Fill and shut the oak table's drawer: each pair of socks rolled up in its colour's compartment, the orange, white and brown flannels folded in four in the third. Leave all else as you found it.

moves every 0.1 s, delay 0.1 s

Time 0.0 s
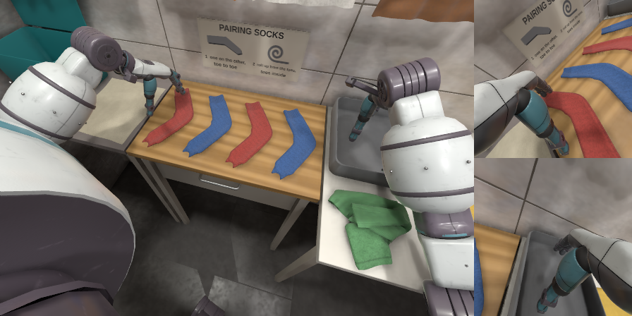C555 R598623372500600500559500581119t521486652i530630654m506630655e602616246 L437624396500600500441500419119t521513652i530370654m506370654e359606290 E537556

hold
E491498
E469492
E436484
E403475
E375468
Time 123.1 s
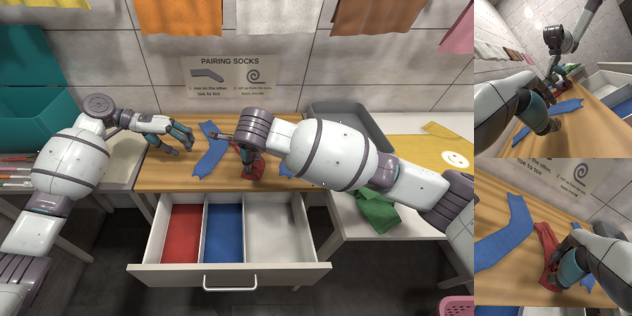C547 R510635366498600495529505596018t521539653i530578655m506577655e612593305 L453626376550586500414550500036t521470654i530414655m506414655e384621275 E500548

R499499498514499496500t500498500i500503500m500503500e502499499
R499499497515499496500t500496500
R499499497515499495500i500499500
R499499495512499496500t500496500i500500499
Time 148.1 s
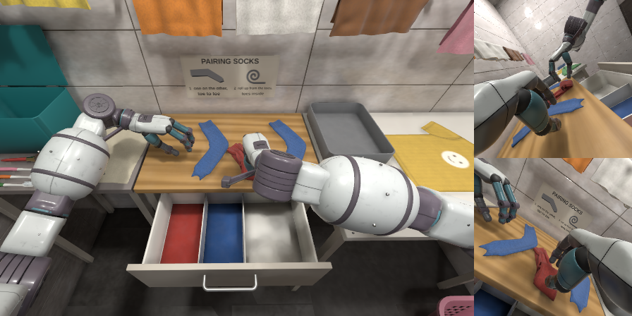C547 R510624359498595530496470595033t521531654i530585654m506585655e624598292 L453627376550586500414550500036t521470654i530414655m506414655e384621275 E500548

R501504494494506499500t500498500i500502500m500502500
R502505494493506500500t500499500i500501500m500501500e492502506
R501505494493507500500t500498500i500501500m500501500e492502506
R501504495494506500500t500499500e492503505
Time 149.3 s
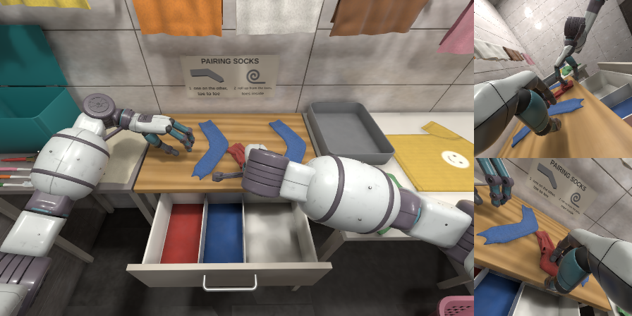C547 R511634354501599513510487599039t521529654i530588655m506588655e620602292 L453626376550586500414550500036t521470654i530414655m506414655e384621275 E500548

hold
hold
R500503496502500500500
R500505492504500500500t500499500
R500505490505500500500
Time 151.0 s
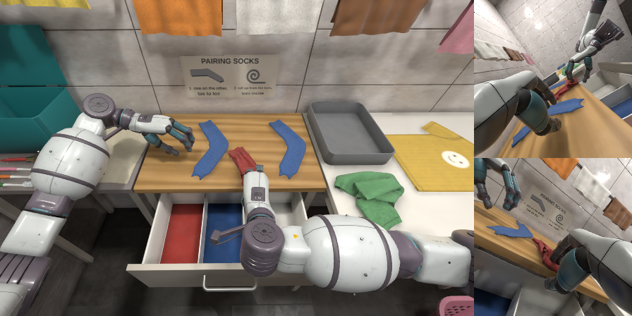C547 R511639345506580559508440580042t521527654i529589655m506590655e622612280 L453626376550586500414550500036t521470654i530414655m506414655e384621275 E500548

R499505493511500499500e498507493
R500504494510500499500e498506494
R500505494509500499500i501499500e498506495
R500503496
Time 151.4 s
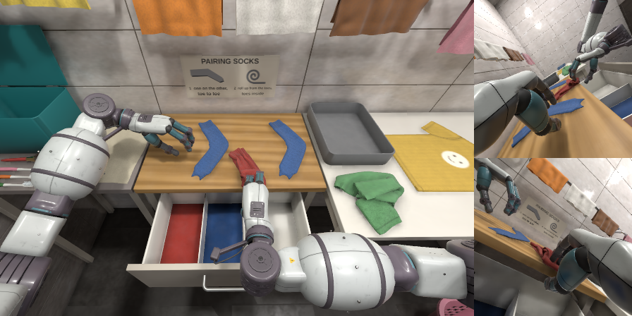C547 R511640342507570571507429570042t521527654i529589655m505589655e622615278 L453626376550586500414550500036t521470654i530414655m506414655e384621275 E500548

R500501499502500500500m500500499
hold
Rm501500499
hold
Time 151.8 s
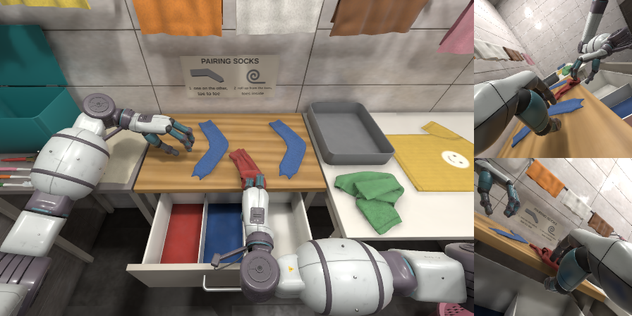C547 R511641342507567574507426567042t521527654i530589655m506589654e622615277 L453626376550586500414550500036t521470654i530414655m506414655e384621275 E500548

R500497501i500500499
R499494501
R499493502m499500501
R499493502
R500495504i500500501
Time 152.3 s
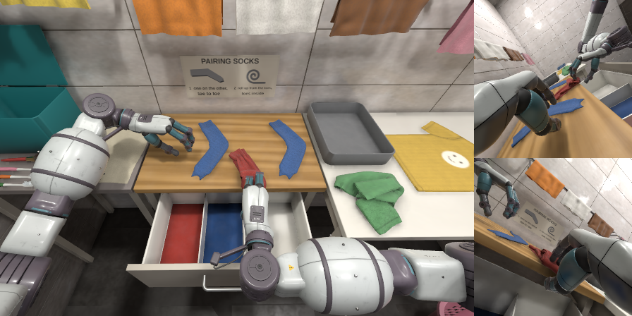C547 R511638342507568573507426567042t521527654i530589654m506589655e621615278 L453626376550586500414550500036t521470654i530414655m506414655e384621275 E500548

R500498506
R499500507
R499501507
R499504504
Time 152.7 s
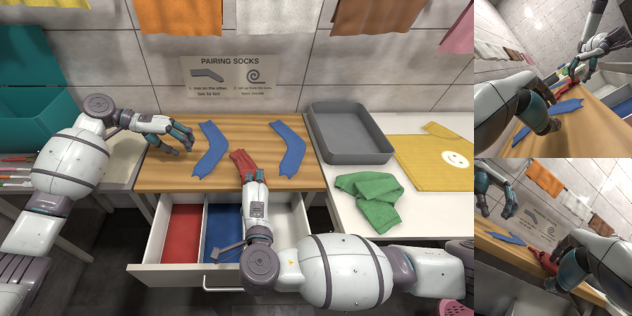C547 R511638345507568573507426567042t521527654i530589655m505589655e621614279 L453626376550586500414550500036t521470654i530414655m506414655e384621275 E500548

R500507502e499499501
R500509500e499500501
R500508501
R500506500
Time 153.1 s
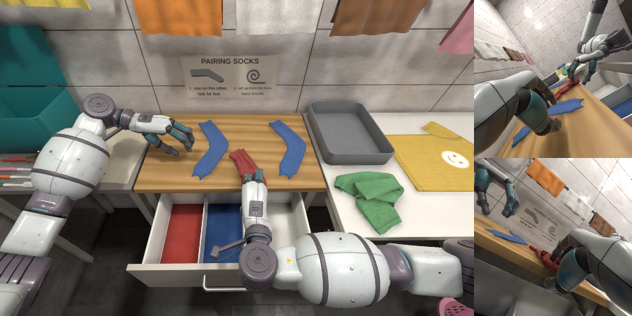C547 R511640346507567574507426567042t521527654i530589655m505589655e621615279 L453626376550586500414550500036t521470654i530414655m506414655e384621275 E500548

hold
Rm501499499
hold
Ri499499499
R500502497
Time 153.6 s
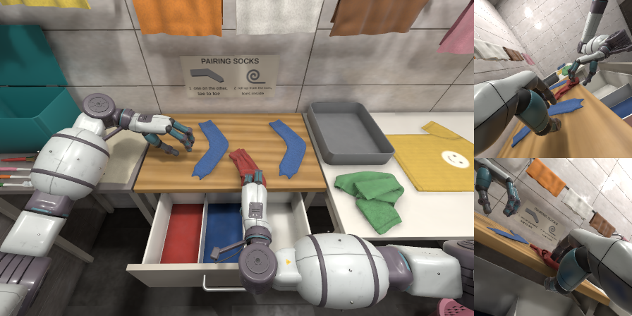C547 R511641346507567574507426567042t521527654i530590655m506590654e621615279 L453626376550586500414550500036t521470654i530414655m506414655e384621275 E500548

R500502493
R500501491m500498500
R501501491
R501501494i500497500
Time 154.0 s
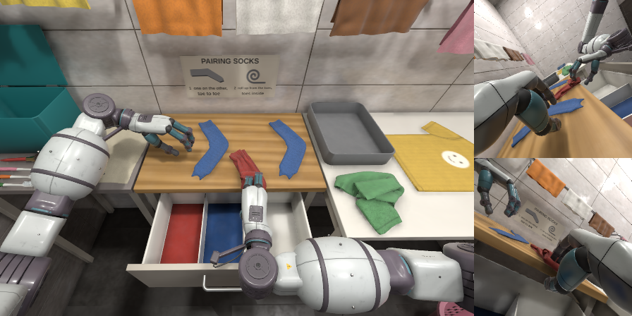C547 R511641342507567574507426567043t521527654i529590654m506590655e621616277 L453626376550586500414550500036t521470654i530414655m506414655e384621275 E500548

Ri501497500
Rm499498500
hold
Ri500497500
Rm500498499
Rt500502500m500497500
R500500500500500500500t501504499m500498499
R500498501501500499500t501507498i500496499m500497499
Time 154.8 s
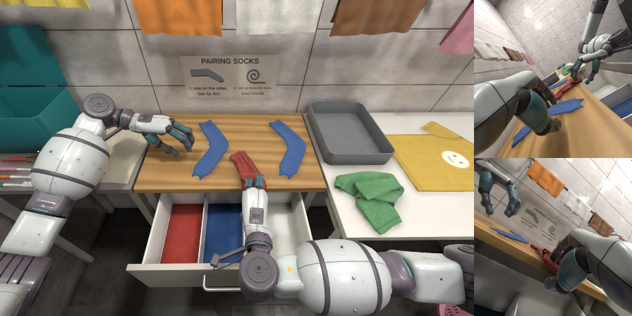C547 R511641342507567574507426567041t521528654i530589655m505589655e621616277 L453626376550586500414550500036t521470654i530414655m506414655e384621275 E500548

R500497501t500502500i500496500m500497500
R500497501501500500500t500501500i500498500m500499500
R500497501502500500500t500504500i500496500m501499500
R500497501t500501500i500498500m500498500
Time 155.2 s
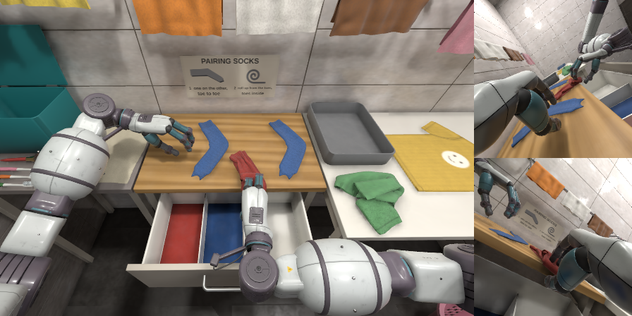C547 R511640342507565575506424565034t522532653i530586655m506586654e621616277 L453626376550586500414550500036t521470654i530414655m506414655e384621275 E500548

R500498501502500500500t500502500i500495500m500495500e499498503
R500498501t500502500i500495500
R501498501501500500500i500495500m500495500
R501498501501500500500t500503500i500495500m500495500
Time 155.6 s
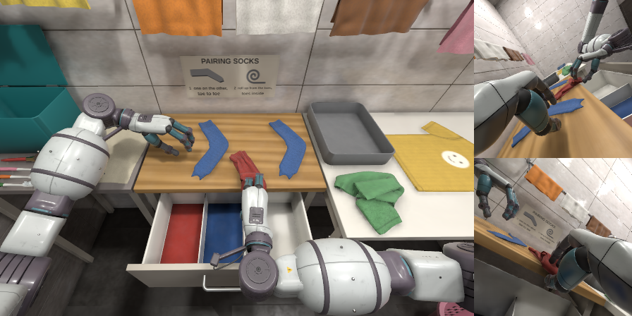C547 R511639343507564577506423564026t522535653i530581655m506581654e621615278 L453626376550586500414550500036t521470654i530414655m506414655e384621275 E500548

R500498501502500500500
R500498501t499503501
Rt500501500i500497499
R500499500t500507498i500493498m500497499
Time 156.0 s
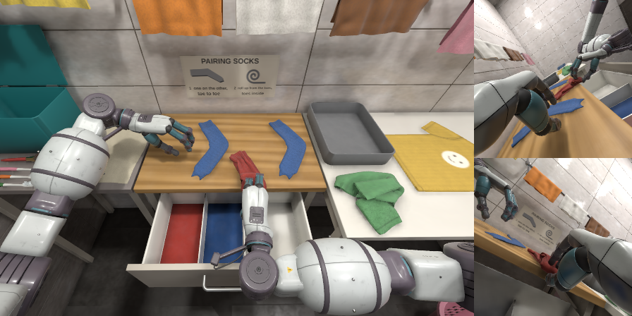C547 R511638343507563578506422562020t522537653i530578655m506578654e621615278 L453626376550586500414550500036t521470654i530414655m506414655e384621275 E500548

Rt501512496i500490497m500494498
Rt501510497m500495499
hold
Rt500503500i500497500
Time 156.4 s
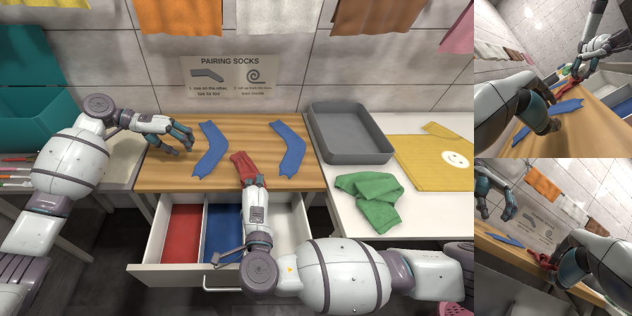C547 R511638343507562578506422562006t522545651i530571653m506573653e621615278 L453626376550586500414550500036t521470654i530414655m506414655e384621275 E500548

Rt500500501i500499500m501500500
R500500501t500499501
R500499501m500499500
R500498502i500499500
Rt500499500
R500499501
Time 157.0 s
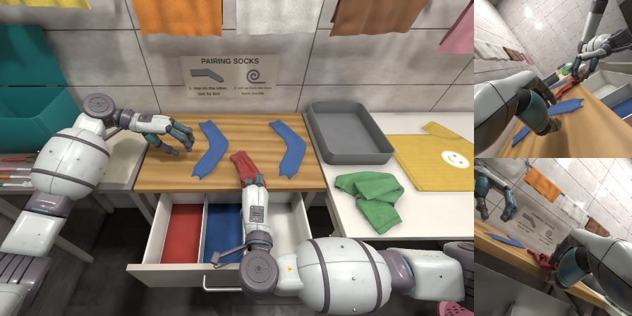C547 R511637344507563578506422562008t522544652i530571654m506572654e621615278 L453626376550586500414550500036t521470654i530414655m506414655e384621275 E500548

hold
hold
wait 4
R501498501498500500500m500500501
R501496502494500500500
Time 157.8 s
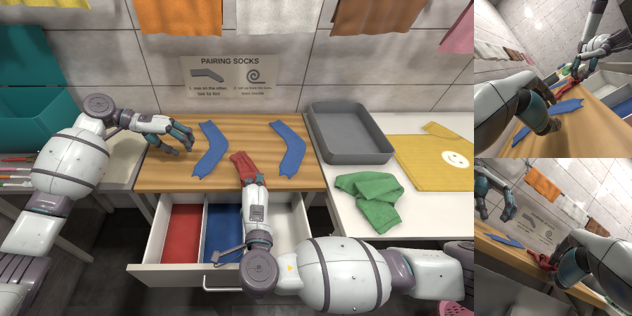C547 R511637344507563577506423563008t522543652i530570653m506572654e621614278 L453626376550586500414550500036t521470654i530414655m506414655e384621275 E500548

R500494503489499500500e504491506
R500493504486498501500i500500501e505488508
R500492504485498501500e506487508
R501492504485498501500e505488508
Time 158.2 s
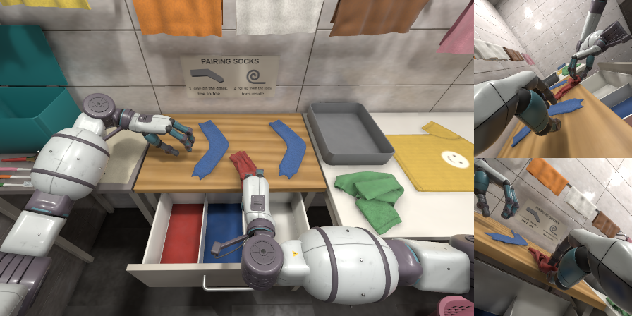C547 R511635345505576565505435576009t522542652i530571654m506572654e623611281 L453627376550586500414550500036t521470654i530414655m506414655e384621275 E500548

R501491504485498501500i500499500e505487509
R501492504485498501500e505487510
R500491504485498501500
R500492504485497501500
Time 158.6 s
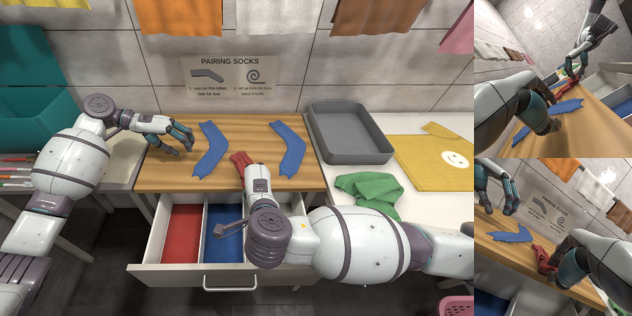C547 R511632346503588547504453588008t522542652i530570654m506572654e625605285 L453627376550586500414550500036t521470654i530414655m506414655e384621275 E500548

R500492505485497501500
R501493506485497500500
R500493506485496500500e502484513
R499494507485495500500e502483513
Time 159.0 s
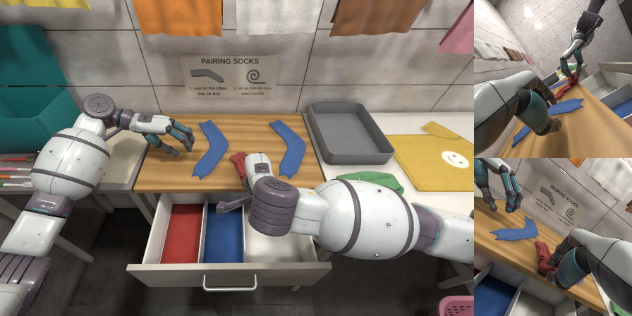C547 R511629347501596527499473596008t522542652i530570654m506572654e625600289 L453626376550586500414550500036t521470654i530414655m506414655e384621275 E500548

R500494507485495499500e500484512
R500494507485496499500e499486511
R500494507486496500500e498487511
R500495507486496500500
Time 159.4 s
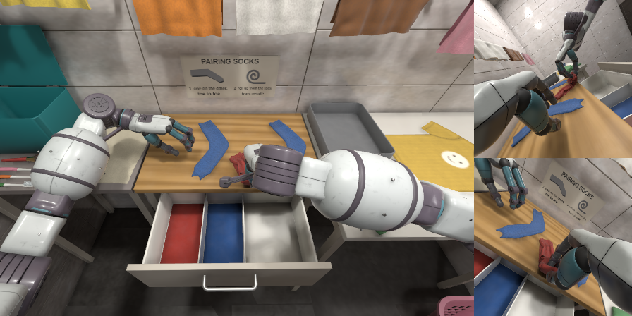C547 R511627349501600506493494600008t522542652i530570654m506572654e625594294 L453627376550586500414550500036t521470654i530414655m506414655e384621275 E500548

R500495506485495499500
R500494507485495499500
R499496508485496499500
R499497508486496498500
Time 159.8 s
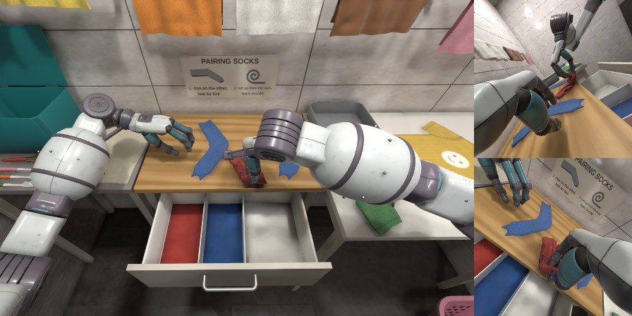C547 R511625351502599484486516598008t522542652i530570654m506572654e623590299 L453626376550586500414550500036t521470654i530414655m506414655e384621275 E500548

R498498508486495497500
R498498508486495497500
R498499508486495497500
R498500507486495497500
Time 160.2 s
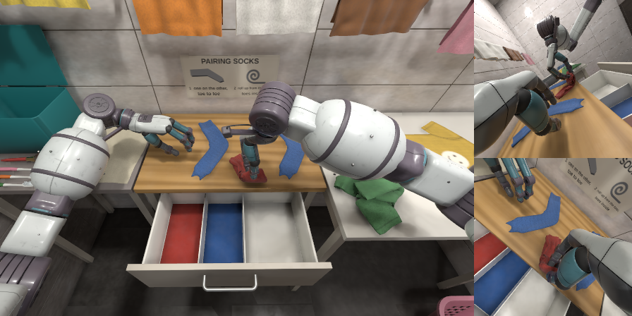C547 R511624353509592463480539590008t522542652i530570654m506572654e617587305 L453626376550586500414550500036t521470654i530414655m506414655e384621275 E500548

R498499508487495496500e484491516
R498499508487495496500
R498499508486495497500
R497500507486495497500e483488516
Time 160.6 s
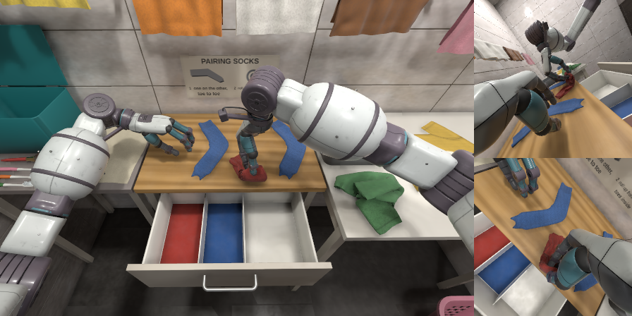C547 R510624355516584448477555580008t522542652i530570654m506572654e609585311 L453626376550586500414550500036t521470654i530414655m506414655e384621275 E500548

R497500507489494497500e486480517
R497501508492494498500e488483514
R496502508495494499500
R496503509499494500500
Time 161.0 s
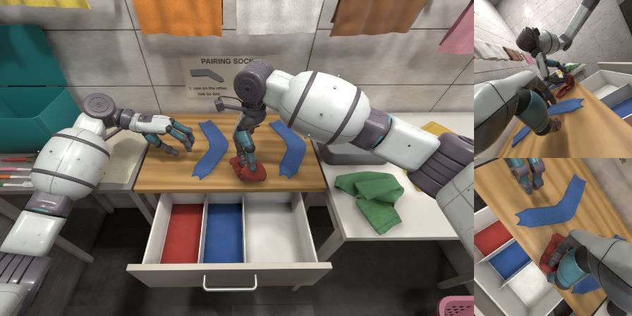C547 R509624359524575439471566570008t522542652i530570654m506572654e604579317 L453627376550586500414550500036t521470654i530414655m506414655e384621275 E500548

R496503509502493501500
R495503508503493501500
R495502507503494501500
R497502505502496501500
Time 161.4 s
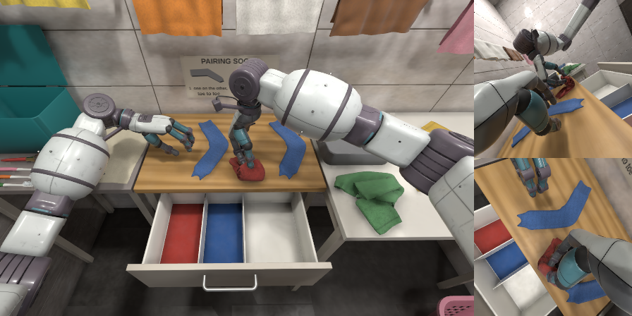C547 R507625362529578444464563569008t522543652i530570654m506572654e601578319 L453626376550586500414550500036t521470654i530414655m506414655e384621275 E500548

R499501503
hold
R500500500
hold
hold
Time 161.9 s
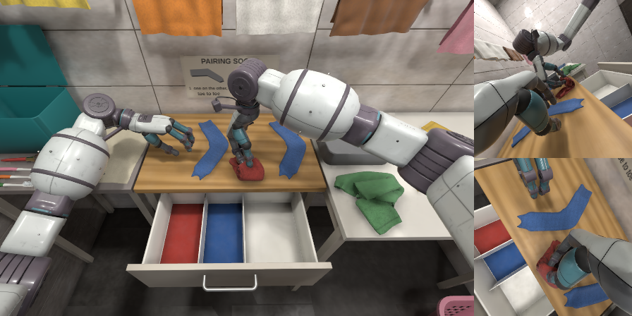C547 R507625363529578445463562569008t522543652i530570654m506572654e601578319 L453626376550586500414550500036t521470654i530414655m506414655e384621275 E500548

R500501501501500500500
R499501502
R498502504501500501500
R498502505
R498502505501500501500
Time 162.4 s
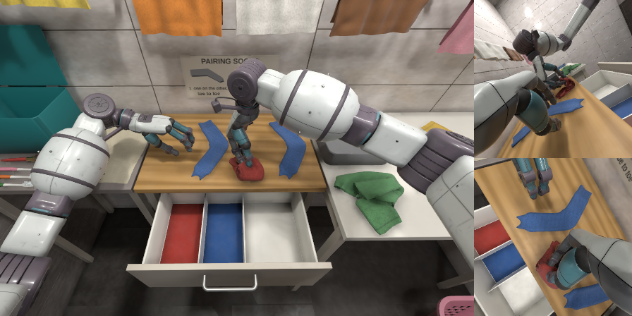C547 R506626364528579446463561570008t522543652i530570654m506572654e600579319 L453626376550586500414550500036t521470654i530414655m506414655e384621275 E500548

R497502505
R497502505501500501500
R498503505502500501500
R498502505503500501500
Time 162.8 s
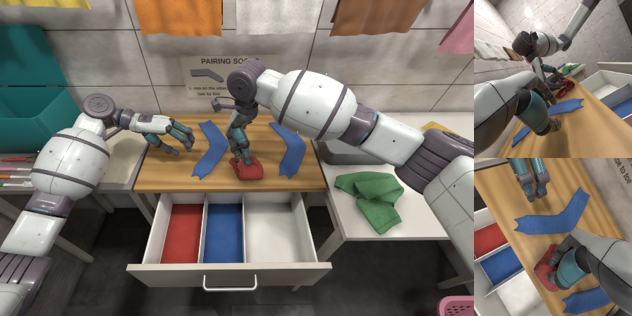C547 R505627366527580447462560571008t522543652i530570654m506572654e600579319 L453626376550586500414550500036t521470654i530414655m506414655e384621275 E500548

R498502504505500502500
R498502504506500503500
R499503503507500504500
R499503503507500504500
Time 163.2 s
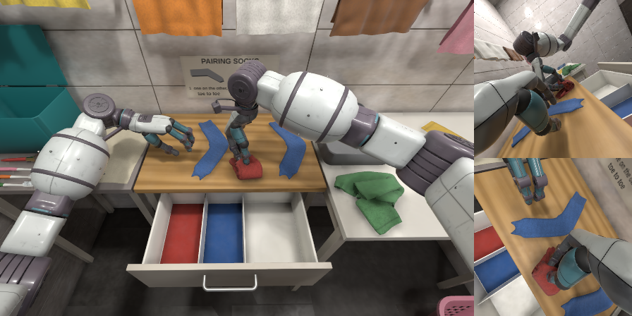C547 R504628368525584453460554575008t522543652i530570654m506572654e602580318 L453626376550586500414550500036t521470654i530414655m506414655e384621275 E500548

R499503503507500504500
R498501503506500503500
R498501502504500502500
R499501501502500501500
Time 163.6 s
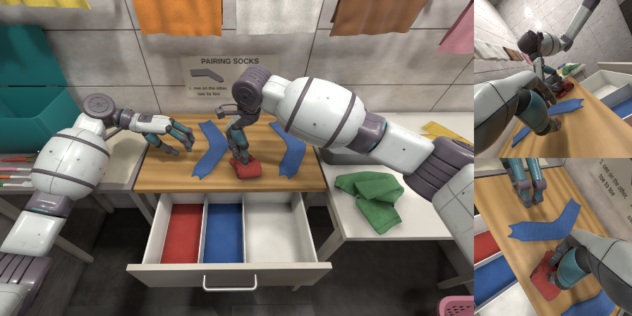C547 R503629370521590461458544579008t522543652i530570654m506572654e604581316 L453626376550586500414550500036t521470654i530414655m506414655e384621275 E500548

R500501500501500501500
hold
hold
hold
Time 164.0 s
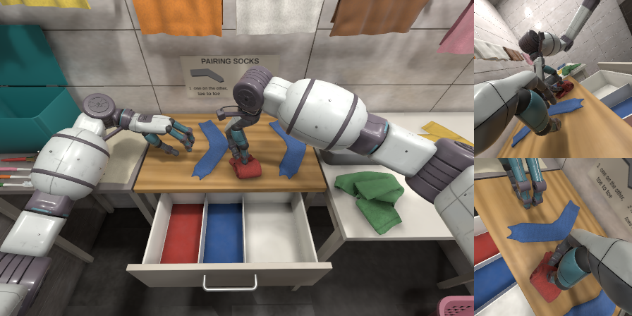C547 R503629370520590462457543580008t522543652i530570654m506572654e605582315 L453626376550586500414550500036t521470654i530414655m506414655e384621275 E500548

Rt500499501i500503500m500502500
Rt500497501i500506500m500504500
Rt500496501i500507500m500505500
Rm500503500
hold
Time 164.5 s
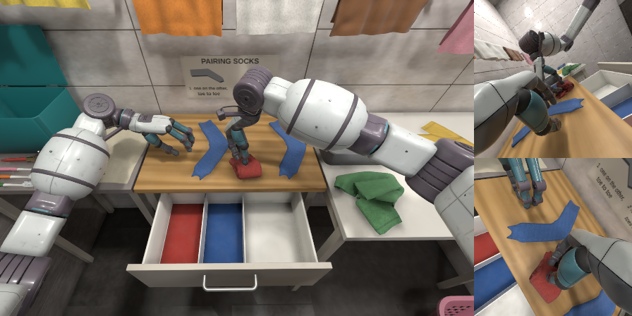C547 R503629370520590462457543580017t522539653i530577654m506577654e605582315 L453626376550586500414550500036t521470654i530414655m506414655e384621275 E500548

hold
hold
R500501500506500503500t500498500i500502500m500502500
R501501501511500506500i500501500
R501500500514500507500t500496500i500503500m500504500
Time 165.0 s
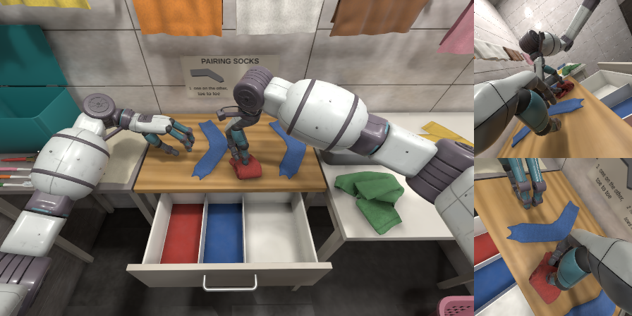C547 R503630370517593467456538582020t521538653i530578654m506578654e608583313 L453627376550586500414550500036t521470654i530414655m506414655e384621275 E500548

R500498500514500507500t500498500i500501500m500501500e521505485
R499498500512500507500t500496500i500504500m500504500
R500498501511500507500t500499500i500502500m500501500
R500498500511500506500t500496500i500504500m500504500
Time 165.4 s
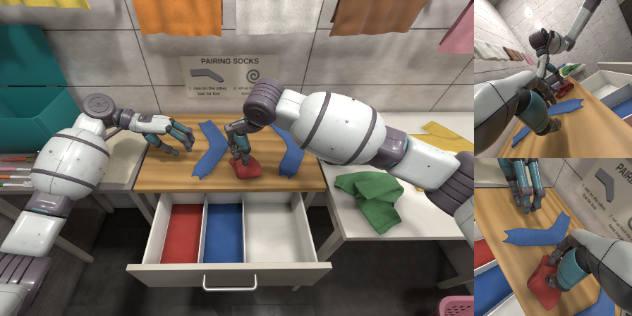C547 R503629371508598485454517587027t521534653i530581654m506582654e616585307 L453626376550586500414550500036t521470654i530414655m506414655e384621275 E500548

R500499499511500506500t500499500i500501500m500501500
R500498500510500506500t500496500i500504500m500504500
R500499500510500506500t500499500i500501500m500501500
R500498500511500506500t500496500i500504500m500504500
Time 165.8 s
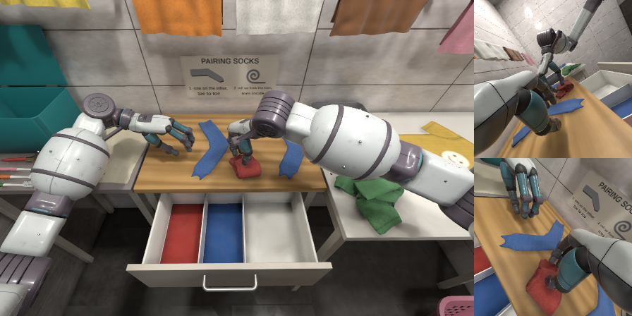C547 R502628372499600500453500588033t521532653i530585654m506585655e621589301 L453626376550586500414550500036t521470654i530414655m506414655e384621275 E500548

R501499500510500505500m500503500
R500498500506500503500
hold
hold
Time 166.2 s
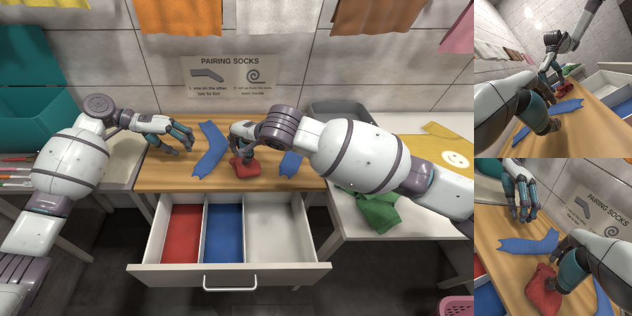C547 R502627373494599511453487587038t521529653i530588654m506588655e624591297 L453626376550586500414550500036t521470654i530414655m506414655e384621275 E500548

R500501500
hold
R500500500501500500500
R499500504501500501500
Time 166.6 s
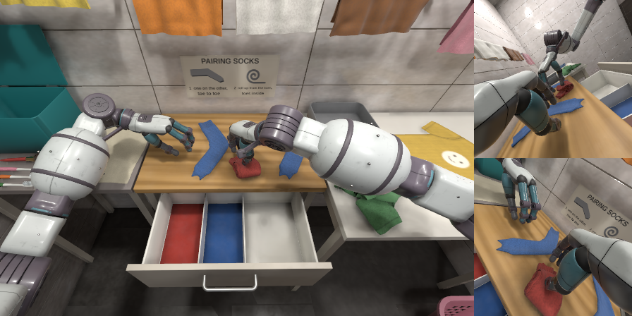C547 R502627373493599512453486587039t521529653i530588654m506588655e624591297 L453626376550586500414550500036t521470654i530414655m506414655e384621275 E500548

R497501507502500501500
R496501508502500501500
R496501507502500501500e498499502
R496501507502500501500
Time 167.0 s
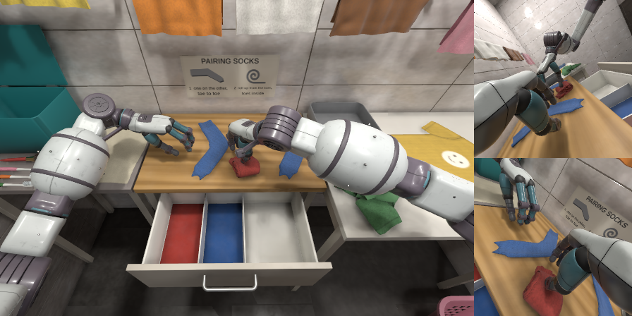C547 R501628376492599514453484587039t521528653i530588654m506588655e623592298 L453626376550586500414550500036t521470654i530414655m506414655e384621275 E500548

R497502507502500501500
R496503506502500501500
R497502506503500502500
R498501504
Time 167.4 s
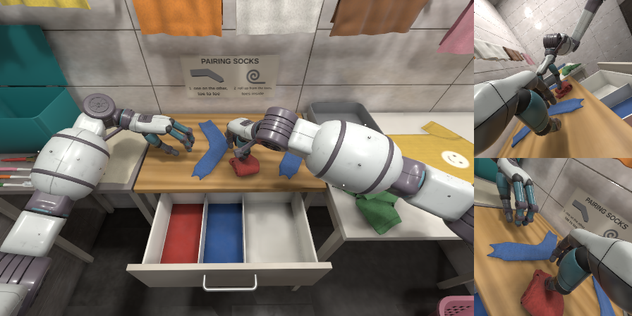C547 R499629379490598517453480586039t521528653i530588654m506588655e622593298 L453627376550586500414550500036t521470654i530414655m506414655e384621275 E500548

R500501502
R500500500500500500500
hold
R500500500
hold
R500498501t500497500i500503500m500502500
R500494501501501500500
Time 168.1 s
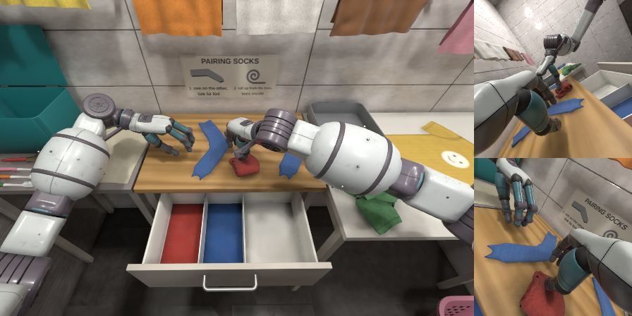C547 R499629379490598518454480586039t521528653i530588654m506588655e622593298 L453626376550586500414550500036t521470654i530414655m506414655e384621275 E500548

R500490500501502501500m500503500
R500489499501502501500t501497500i499502500m500503500
R501489500502501500500i499502500m500503500
R500489500502501500500t500496500i500503500m500503500
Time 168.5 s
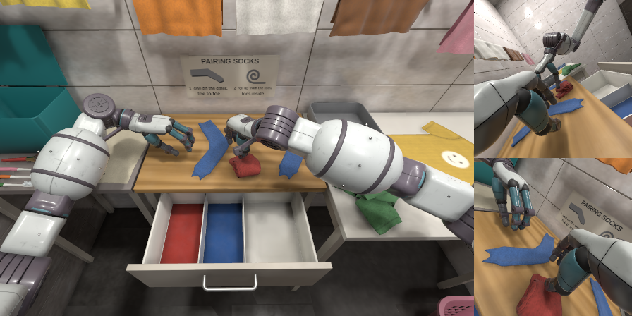C547 R499625379490598519456478587046t521525653i530591655m506592655e622593298 L453626376550586500414550500036t521470654i530414655m506414655e384621275 E500548

R501491498501502501500
R503495494501502501500t500497500i500503500m500503500
R506499491502502501500t500498500
R506500490502502501500t500497500i500503500m500503500
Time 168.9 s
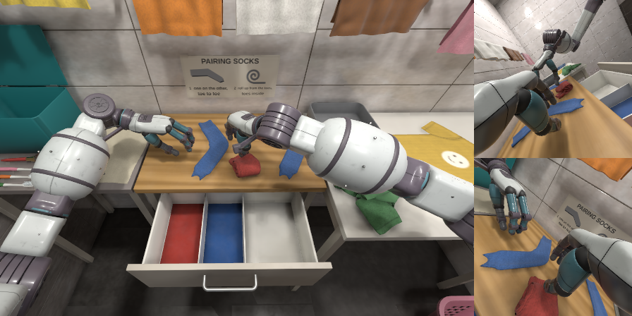C547 R500622378489597522458476587053t521522653i530594655m505595655e623593296 L453627376550586500414550500036t521470654i530414655m506414655e384621275 E500548

R506500491
R505500491501502500500t500497500i500503500m500503500e507499495
R506500491501502500500
R505500490501502501500t500497500i500503500m500503500
